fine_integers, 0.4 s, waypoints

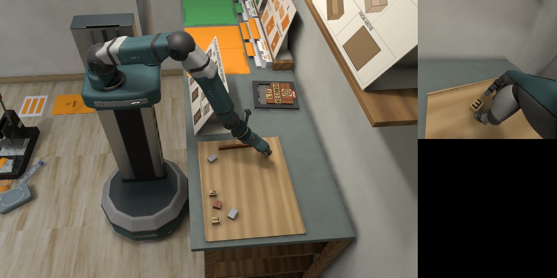R 271 622 62, -26 32 -91, 77 64 1, 26, tips 15 18 124, 15 75 126, 6 44 74. Base. Camera 1094 305 1172, -63 6 -77, 9 100 0
27106,62236,6234,-11600,-24899,-2630,2635,1479,1832,12433,1542,7529,12582,619,4405,7416,0,0,0

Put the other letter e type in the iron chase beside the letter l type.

27106,62236,4634,-13061,-20798,-5116,2617,1490,1785,12432,1452,7445,12575,613,4411,7396,-5,0,3
